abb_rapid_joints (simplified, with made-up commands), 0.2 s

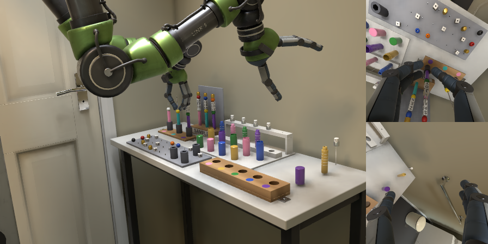R joints 16 2 118 9 -104 13, 578 -349 300, 78 -24 -58, 47 -39 79, 126, tips 0 -75 146, 12 74 147, -12 74 147. L joints -9 26 65 -35 -107 -67, 597 199 142, 2 -2 -100, -33 94 -3, 15, tips 0 17 145, 12 -15 146, -12 -16 147. Torso joints 779. Base. Camera -174 -952 416, 55 80 -24, 81 -58 -7
T_ROB_R: MoveAbsJ [16.2,2.2,117.7,9.0,-103.8,13.4], v10, fine, tool0;
T_ROB_R: g_MoveTo 126.1;
T_ROB_R: Set_thumb [0.0,-74.9,145.6];
T_ROB_R: Set_index [11.5,73.7,146.7];
T_ROB_R: Set_middle [-11.5,73.7,146.7];
T_ROB_L: MoveAbsJ [-8.8,25.7,65.2,-35.3,-107.3,-67.2], v10, fine, tool0;
T_ROB_L: g_MoveTo 15.5;
T_ROB_L: Set_thumb [0.0,17.1,145.2];
T_ROB_L: Set_index [11.5,-15.4,146.1];
T_ROB_L: Set_middle [-11.5,-15.6,147.0];
Set_torso [779.4];
Set_base [0.0,0.0,0.0];

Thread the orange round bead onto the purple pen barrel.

T_ROB_R: MoveAbsJ [16.1,2.2,117.6,9.0,-103.8,13.4], v10, fine, tool0;
T_ROB_R: Set_index [11.5,73.6,146.8];
T_ROB_R: Set_middle [-11.5,73.6,146.8];
T_ROB_L: MoveAbsJ [-12.4,20.5,64.1,-36.4,-101.9,-65.9], v300, fine, tool0;
T_ROB_L: g_MoveTo 15.8;
T_ROB_L: Set_thumb [0.0,17.2,145.2];
T_ROB_L: Set_index [11.5,-15.5,146.1];
T_ROB_L: Set_middle [-11.5,-15.7,146.9];
Set_base [0.0,0.1,0.0];
